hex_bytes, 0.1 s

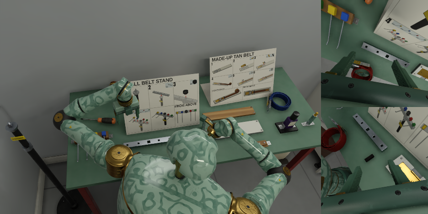R 185 1059 640, -65 74 16, 24 1 97, 62. L -132 996 709, 2 100 -5, 91 0 40, 86. Base. Camera 1188, 2 79 62, 100 -3 0

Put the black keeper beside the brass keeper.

81A7C793F8BB7A07066F48BD77A7E97EE7BC648375800800800
